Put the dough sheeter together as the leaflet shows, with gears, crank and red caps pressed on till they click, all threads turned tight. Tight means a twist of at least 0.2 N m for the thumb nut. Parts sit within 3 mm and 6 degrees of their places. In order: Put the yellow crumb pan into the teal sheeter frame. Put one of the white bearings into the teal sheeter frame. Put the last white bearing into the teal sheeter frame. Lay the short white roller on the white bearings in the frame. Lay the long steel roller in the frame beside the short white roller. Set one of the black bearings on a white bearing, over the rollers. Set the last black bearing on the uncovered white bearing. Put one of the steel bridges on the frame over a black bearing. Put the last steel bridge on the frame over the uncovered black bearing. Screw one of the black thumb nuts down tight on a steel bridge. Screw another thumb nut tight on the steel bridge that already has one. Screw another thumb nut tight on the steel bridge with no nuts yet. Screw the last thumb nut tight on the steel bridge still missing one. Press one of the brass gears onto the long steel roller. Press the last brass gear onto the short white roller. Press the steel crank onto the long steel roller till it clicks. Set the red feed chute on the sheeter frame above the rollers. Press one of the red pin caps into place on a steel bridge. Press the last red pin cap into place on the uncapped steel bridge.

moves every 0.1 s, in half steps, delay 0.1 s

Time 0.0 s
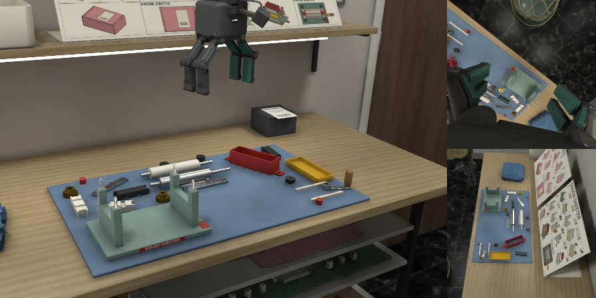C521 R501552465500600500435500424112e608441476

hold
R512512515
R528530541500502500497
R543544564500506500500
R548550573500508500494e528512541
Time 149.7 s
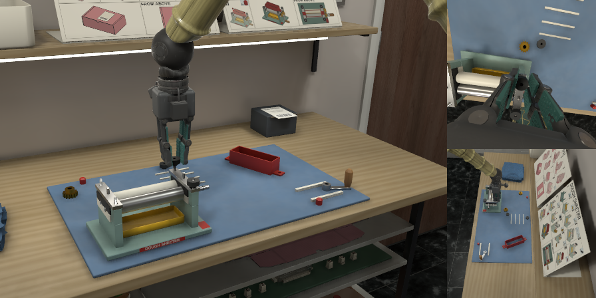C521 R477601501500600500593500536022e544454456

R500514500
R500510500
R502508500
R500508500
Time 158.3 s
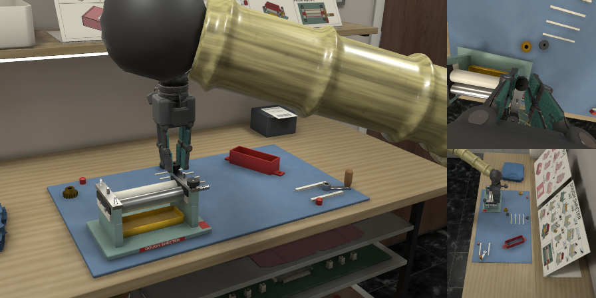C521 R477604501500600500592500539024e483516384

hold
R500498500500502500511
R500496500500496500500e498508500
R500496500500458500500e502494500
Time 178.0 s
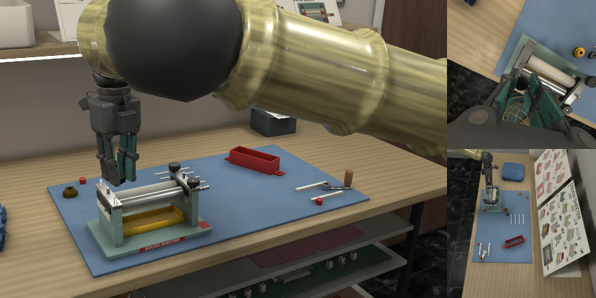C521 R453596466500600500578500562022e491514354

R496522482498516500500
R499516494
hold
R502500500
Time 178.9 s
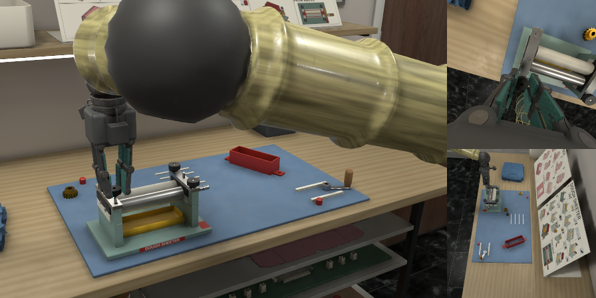C521 R452599461500600499586501550022e492517350

R502510498502500500500
R500510498
R500510500
R500510500
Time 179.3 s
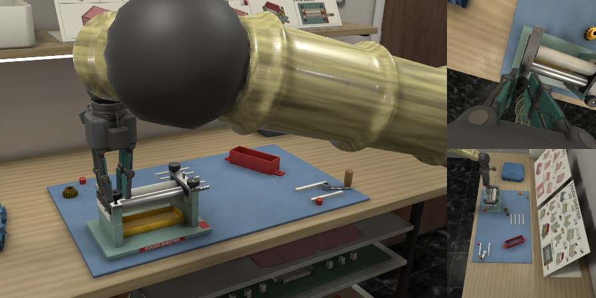C521 R452601460500600500586500550022e492518349

R500510500
hold
R500504500
hold
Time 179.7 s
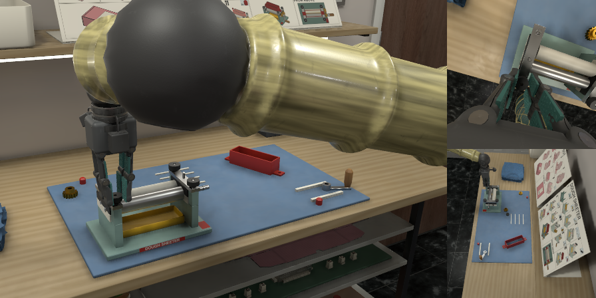C521 R452603460500600500586500550022e491518349

hold
R500500500
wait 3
R500502500500502500513
R500504498500496500500
R500504498500460500500e500492504
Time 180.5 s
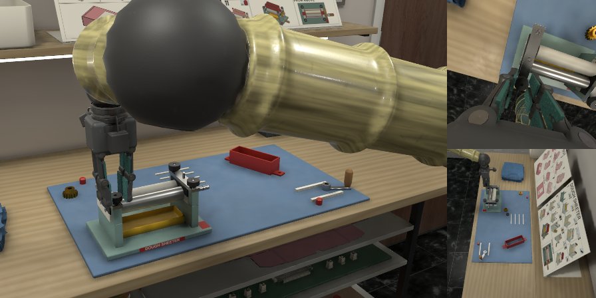C521 R452603460500600500587500550025e491518349

R500500500500418500500e503480508
R502498500498398500500e505470510
R502498498500394500500e505470512
R500498498500394500500e507468509
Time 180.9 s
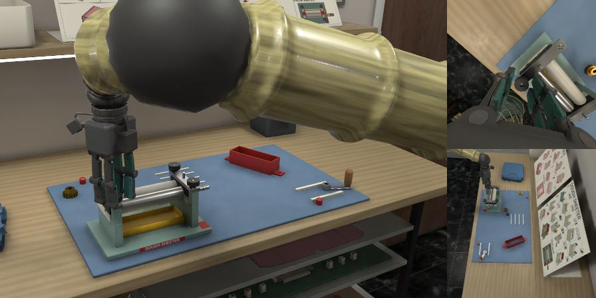C521 R452604460500600500544500590035e492515351

R500498498500394500500e507466511
R502498500500394500500e506468515
R502498500500392500500
R502500500500392500500e508466517
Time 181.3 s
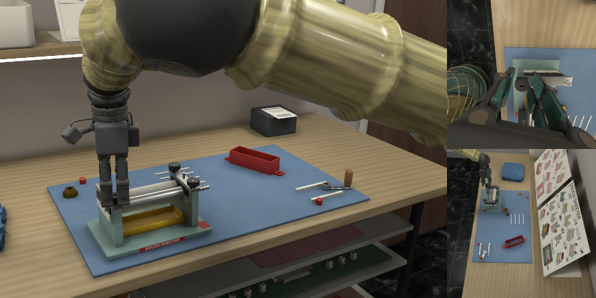C521 R452604460500600500467500594035e493508353

R500498500500394500500
R500500500500394500500e508464519
R500498500500394500500
R502498500500392500500e511460525
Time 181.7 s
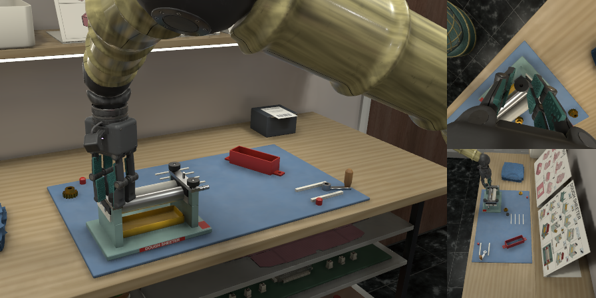C521 R452604460499600500410500543035e495500357

R502498500500390500500
R500500498500390500500e515454531
R500498500500388500500e516454535
R502498500500388500500
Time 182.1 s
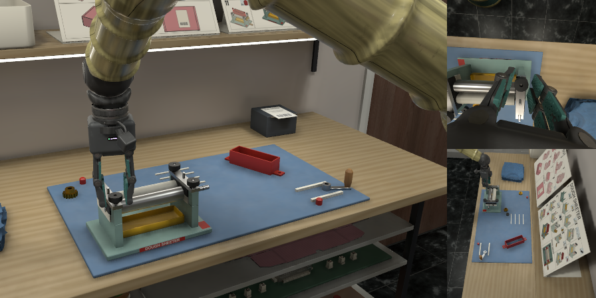C521 R452604460499600500404499474035e498490364

R500498500500388500500e519450542
R502498500500388500500
R500498498500388500500e521452550
R500498500500390500500
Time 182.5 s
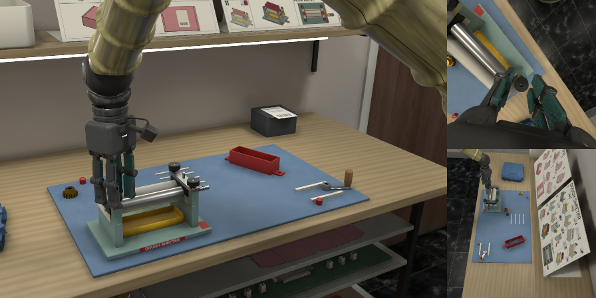C521 R452604460500600499464499407035e502479373

R500498500500390500500e526454558
R500498500500388500500
R502500500500388500500e529456567
R500498500500388500500
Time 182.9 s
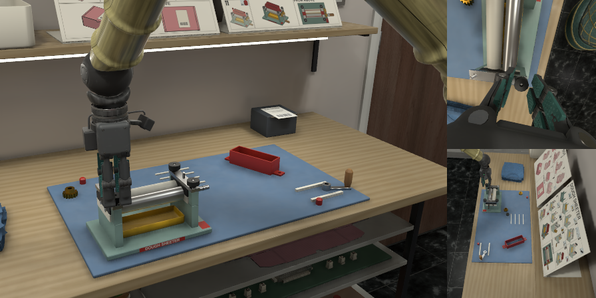C521 R452604460500600499535499406035e507469386

R500498500500388500500e532462575
R500498498500388500500
R502500498500390500500e534470577
R500498500500412500484
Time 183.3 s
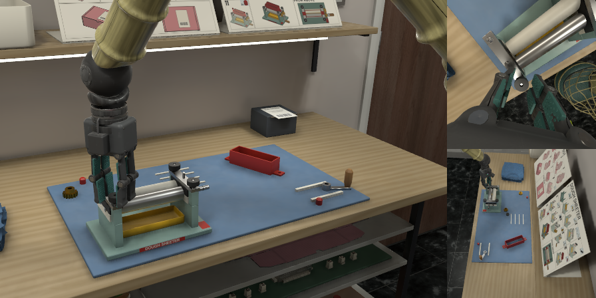C521 R452604460500600500596500473035e514461402

R500498500500456500500
R500500498500510500500e495502490
R500500498500566502500e479514450
R500500498500600500500
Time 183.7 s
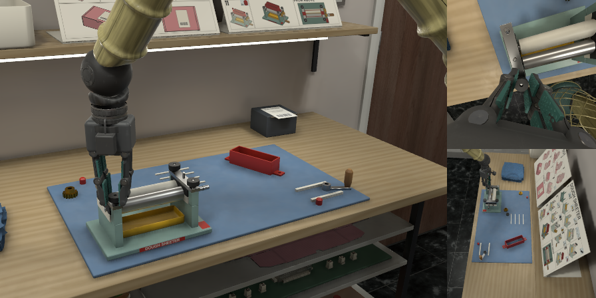C521 R452604460500600500600500491023e517458409

R500500498500612500500e465534417
R500500500500614500500
R502500500502614500500e465544417
R502500500502612500500e465548417
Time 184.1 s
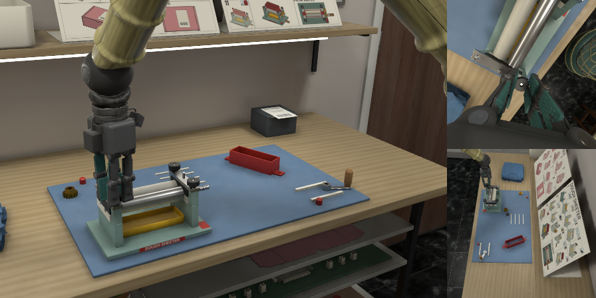C521 R452604460500600499561499421022e511464394

R502500498502612498500
R502500498502612498500e468554429
R502500500500612500500e471556433
R502500500500612500500
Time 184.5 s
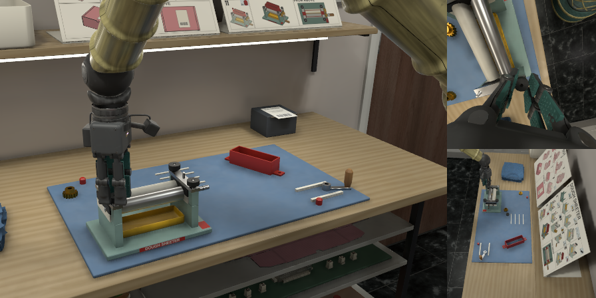C521 R452604460500600499483499402022e504474379

R502500500502612498500e476556446
R502500498502612498500e478556448
R502500498500612500500e481556452
R502500498500612500500
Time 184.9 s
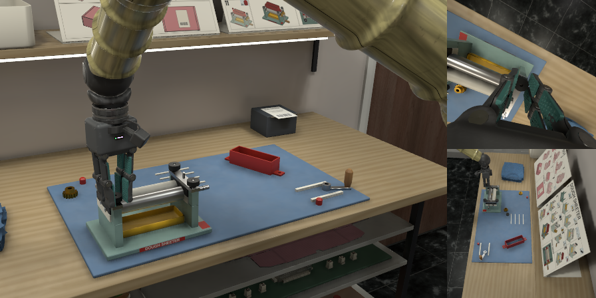C521 R452604460499600499416499447022e499485367

R502500498500612498500e484552463
R502500498500610498500
R502500498500608500500e487546469
R502500498502608500500
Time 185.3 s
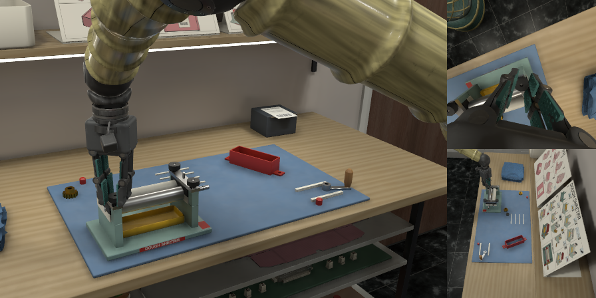C521 R452604460499600499401499516022e496496360

R500500498500608498500e489544475
R500500498500606500500
R500500498500606500500e492540479
R500500498500606500500
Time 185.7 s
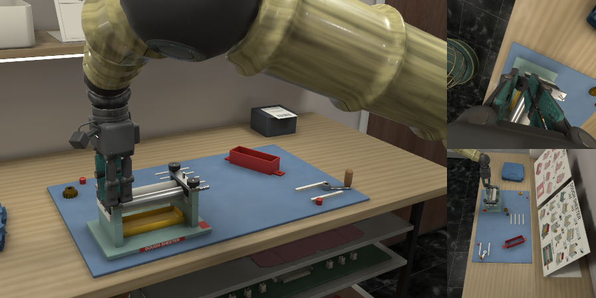C521 R452604460499600500442500581022e494505355

R500500498500606500500e492536485
R500500498500606500500
R500500498500608500500e493536489
R500500498500608500500
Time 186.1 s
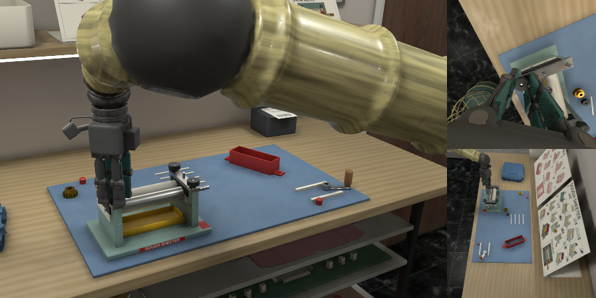C521 R452604461500600500526500596022e492512352

R500500498500606500500e495530490
R500500498500602500500e495528492
R500500498500570500500
R500500498500530500500
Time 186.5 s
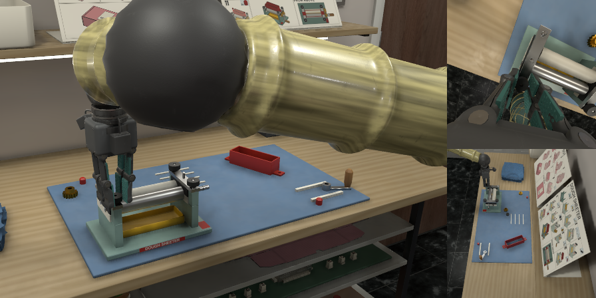C521 R452604461500600500581500558022e491519350

hold
hold
R500500498500500500500
hold
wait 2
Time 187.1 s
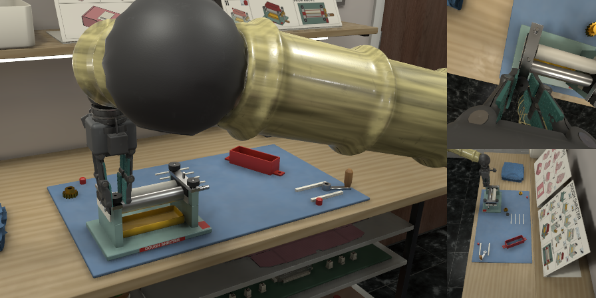C521 R452604461500600500589500546022e491519349

R500500498500498500513
R500500498500500500500
R500500498500496500500
R502498500500458500500e501490506
R502498502500416500500
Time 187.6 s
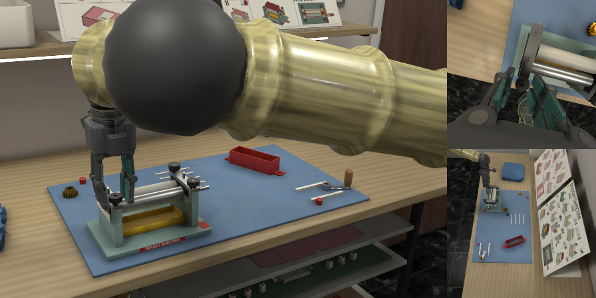C521 R452604460500600500589500546036e491519349

R502498502500398500500e505470510
R502498500500394500500e505472510
R500500498500394500500e505474510
R500498498500394500500e505470512
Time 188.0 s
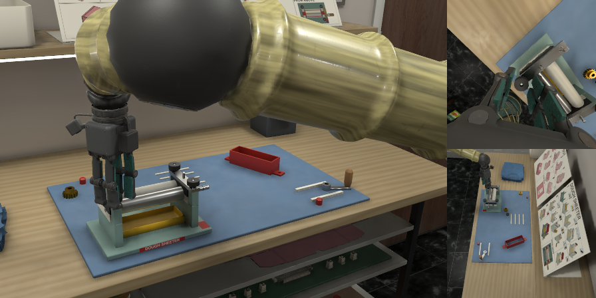C521 R452604460500600500539500592035e492514351

R502500500500392500500e507466511
R502498500500392500500e508466515
R500500500500394500500
R500498500500394500500e508464517
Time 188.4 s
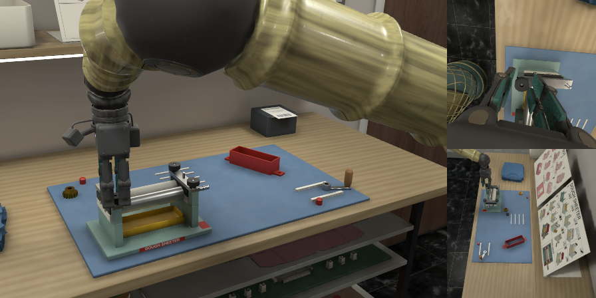C521 R452604460500600500461500592035e493507354

R502498498500394500500
R502498498500394500500e510462519
R500498500500394500500
R500500500500394500500e511460527
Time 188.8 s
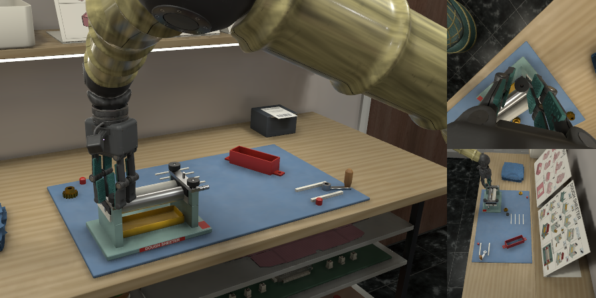C521 R452604460499600500412500547035e495498358

R500498500500392500500
R502498500500390500500e513456531
R502496500500390500500
R500498500500388500500e518452538
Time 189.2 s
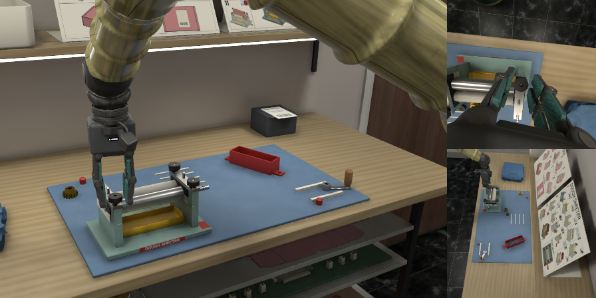C521 R452604460500600499409499460035e498489365

R500500500500388500500
R502500500500388500500e521452548
R500498500500388500500
R500498498500388500500e526452556
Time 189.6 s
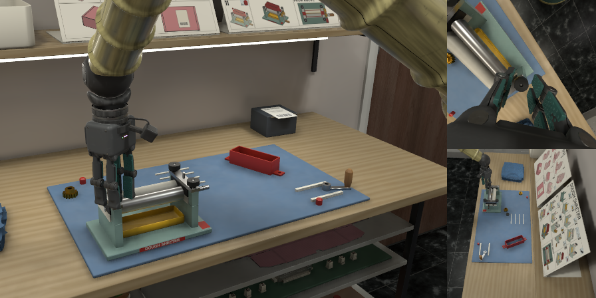C521 R452604460500600499458499409035e502478375

R500498498500388500500
R500498500500390500500e529454565
R500498500500390500500
R502498498500388500500e532460573
